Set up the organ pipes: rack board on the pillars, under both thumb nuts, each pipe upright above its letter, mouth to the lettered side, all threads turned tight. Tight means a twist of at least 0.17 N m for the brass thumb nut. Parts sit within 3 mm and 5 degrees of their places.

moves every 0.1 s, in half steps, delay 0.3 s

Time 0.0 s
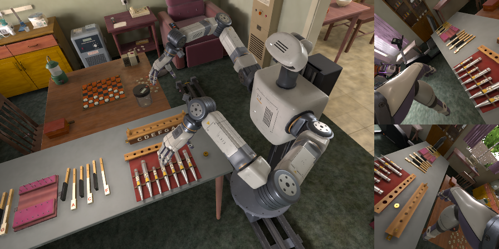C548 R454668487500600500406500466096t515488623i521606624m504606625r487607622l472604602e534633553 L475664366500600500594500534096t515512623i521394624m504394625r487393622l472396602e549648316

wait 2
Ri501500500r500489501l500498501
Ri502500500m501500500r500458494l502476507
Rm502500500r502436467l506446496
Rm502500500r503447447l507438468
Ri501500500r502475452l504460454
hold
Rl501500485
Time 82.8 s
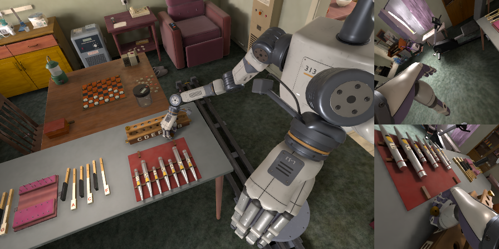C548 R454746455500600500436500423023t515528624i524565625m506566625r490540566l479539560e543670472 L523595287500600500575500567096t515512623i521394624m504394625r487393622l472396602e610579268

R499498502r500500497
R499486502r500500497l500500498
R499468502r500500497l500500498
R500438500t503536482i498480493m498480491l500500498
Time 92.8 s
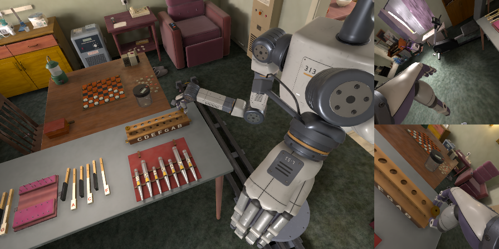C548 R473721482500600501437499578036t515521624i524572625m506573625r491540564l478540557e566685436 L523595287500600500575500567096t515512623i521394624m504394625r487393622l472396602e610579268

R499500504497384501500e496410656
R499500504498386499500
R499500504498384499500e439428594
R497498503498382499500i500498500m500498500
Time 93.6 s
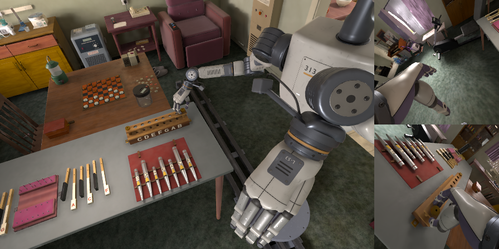C548 R473722482500600501426501433036t515521624i524572625m506572625r490540566l479539559e568659490 L523595287500600500575500567096t515512623i521394624m504394625r487393622l472396602e610579268

R500498500t499495501i501502501m500497501l500500501
Rt500497500i500502500m500496500
Rt501517495i499492497m500494497r500500499l501500498
Rt504535487i498482494m500487493r500500497l501500497
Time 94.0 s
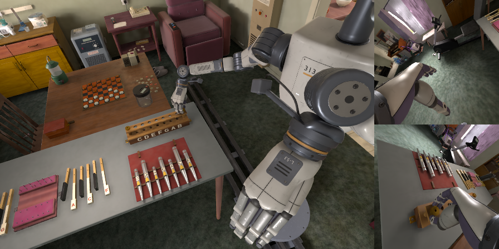C548 R473721483500600500458500409024t515527624i524566625m506566625r490540566l478539559e558655493 L523595287500600500575500567096t515512623i521394624m504394625r487393622l472396602e610579268

R500500500500506500500t505542480i497478492m499482490
R500500500500528500500t504532486i497483494m499486493r500500497l501500497
R503500499500554500500t504528489i497485495m499488495r500500497
R503500499500584500500t505530487i498483494m500487494l501501498
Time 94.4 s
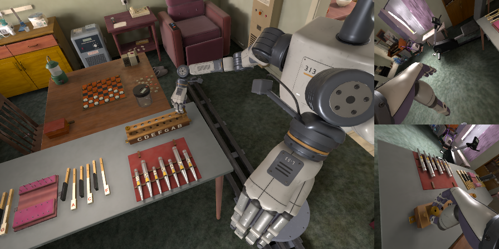C548 R473721482500600501458500409019t515530623i524564625m506563624r490540565l479539558e557655493 L523595287500600500575500567096t515512623i521394624m504394625r487393622l472396602e610579268

R501500498500604500500t504527489i498484495m500488495r500500497l500500498e583536465
R501502498500614500500t505529488m500487494l500500498
R501500498499616502500t505532486i497482494m500485494r500501497l500500498e561566412
R499500497501616503500t505534485i498479493m500483493r500501497l500501498
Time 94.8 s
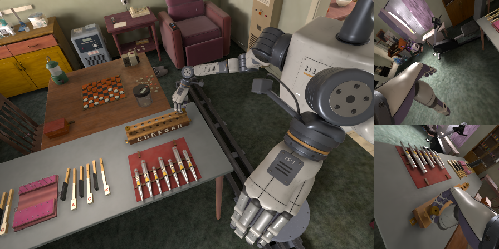C548 R473721482500600501430501428018t514531623i523564625m505563624r490540561l479539555e566658491 L523595287500600500575500567096t515512623i521394624m504394625r487393622l472396602e610579268

R499502497502616501500t505533486i498480493m500484493
R499502497502618501500t505531487i498481493m500485493r500501498l500501499e477586331
R499502497500620500500t505528489i497484494m500487494l500501499
R497502497500622500500t504524491i497486495m500489495r500501499
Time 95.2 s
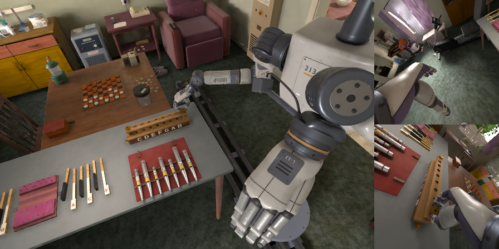C548 R473721482500600500401500489018t515531623i523565625m505563624r490541559l479540553e578670476 L523595287500600500575500567096t515512623i521394624m504394625r487393622l472396602e610579268

R497502497501622498500t504522493i497488496m500491496r500501499l500501499
R497502497501622498500t504520494i498489497e390506378
R497502497501622498500m499492497r499501499
R497502497501624498500t505519494i498489497
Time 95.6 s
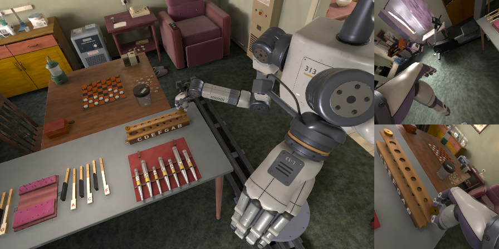C548 R473721482499600500430499572018t514530623i524563625m506562625r490542556l478541551e570684443 L523595287500600500575500567096t515512623i521394624m504394625r487393622l472396602e610579268

R497502497501618498500t504516496i498492498m500494498r500501500
R496502499499600497500t501506499i499497499m501497499r501500500
R496502499499574497500t499499500i501500500m501501500
R496502499499524497500t500497500i501503500m500503500e473492504
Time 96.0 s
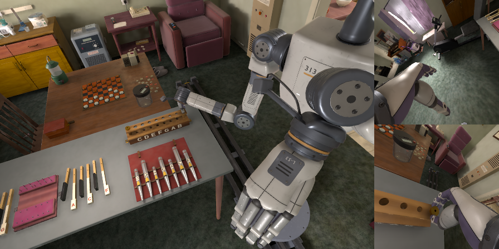C548 R473721482499600500507500600019t514530624i524564625m506563625r490543556l478542551e547683422 L523595287500600500575500567096t515512623i521394624m504394625r487393622l472396602e610579268

R499502497501474498500t500495500i500505500m500504500
R501502498500426500500t501492500i499508500m500508500r499499502l500499501
R501500498498396499500t501494500i499506500m500508500r499498506l501498505
R502500501500382500500i500503500m500507500r500499504l500498504e622530551
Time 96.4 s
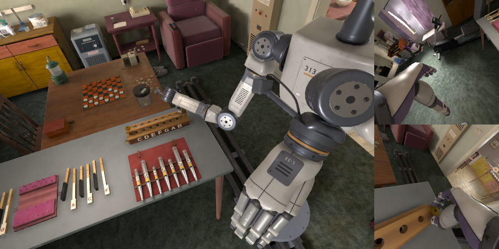C548 R472721482499600501554500584022t513528624i525566626m507565625r491543556l478542551e532678419 L523595287500600500575500567096t515512623i521394624m504394625r487393622l472396602e610579268

R502500501500380500500m500502500r500501505l501498506
R502500501500380500500t501500500m500499500r500499505
R501500503500378500500l501500504e607492621
R501500503500378500500r500499503l500500502
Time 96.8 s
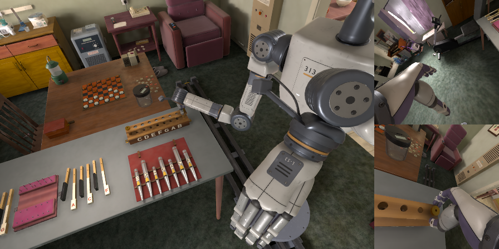C548 R472721482500600500494500600037t514521624i524573626m506573625r490541560l478540554e550684424 L523595287500600500575500567096t515512623i521394624m504394625r487393622l472396602e610579268

R501500503500378500500r500500502
R499500502497380501500
R501500503497382501500
R500498504498384499500e493404661
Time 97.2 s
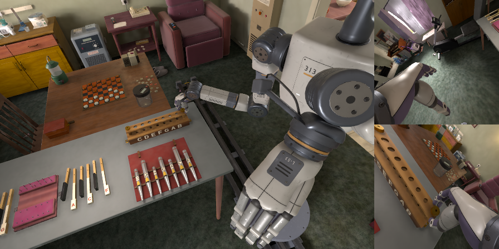C548 R473721482500600501429500571037t515521624i524573626m506573625r490540565l479539559e572683446 L523595287500600500575500567096t515512623i521394624m504394625r487393622l472396602e610579268

R499500502498386499500e462410627
R497500503498386499500
R497498503498384499500i499498500m500499500e416444563
R497498503498398499500t500510500i499494500m500490500
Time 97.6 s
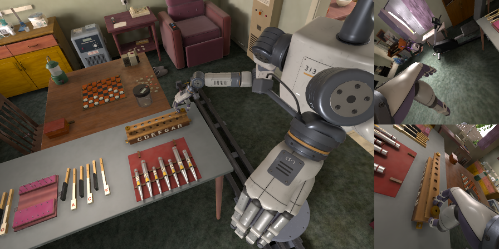C548 R473721482500600501401500487037t515521624i524573626m506573625r490540566l478539559e578668479 L523595287500600500575500567096t515512623i521394624m504394625r487393622l472396602e610579268

R496496500497418501500
R498498499498462499500t500506500i500494500m500495500
R500498500498512499500t500499500m500499500
R501500498500560500500t501512496i500493498m499494497r500500498l501500499
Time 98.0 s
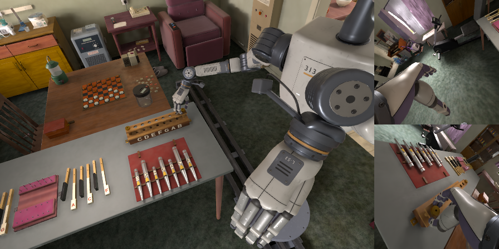C548 R473722482500600501437501422033t515522624i524571626m506570625r490540566l478539559e564656493 L523595287500600500575500567096t515512623i521394624m504394625r487393622l472396602e610579268

R503500499500592500500t502521494i499491497m499490496r500500497l501500497
R503500499500608500500t502522493i499490497m499490496
R501498498499612502500t503525491i498488496m500488495r500500497e573550441
R500498496501612503500t504529487i498484494m500485493r500500497l501501497
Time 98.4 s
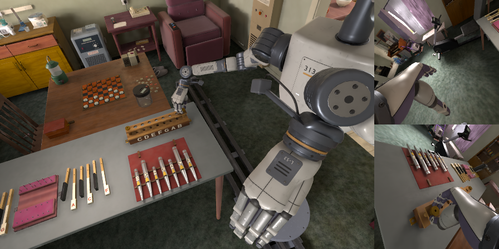C548 R473721482500600501438501422022t515528624i524565626m506564625r490540566l478539559e563656493 L523595287500600500575500567096t515512623i521394624m504394625r487393622l472396602e610579268

R500498496501614503500t505532485i497483493m500484492e531592370
R499498497502616501500t506536482i497481492m499482491r500500497
R497498497500620500500t505534484i497482493m499483492r500500497l500500498
R497498497500622500500t505532485l500500498
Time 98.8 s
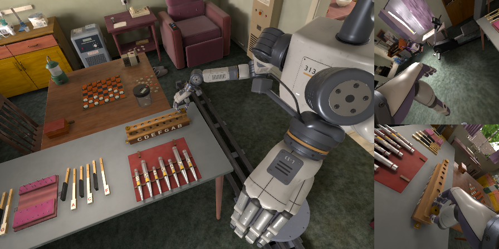C548 R473722482500600500403500475019t515530624i524565625m506563625r490540563l479539556e578665482 L523595287500600500575500567096t515512623i521394624m504394625r487393622l472396602e610579268

R497498497502622501500t505531486i497483494m499485493r500501497
R497498497502622501500t505528488i497485495m499486494l500501499
R495498496503622499500t504526490i498486495m499487495l500501499e385508383
R494498498501622498500t503524490m500488495r499501499
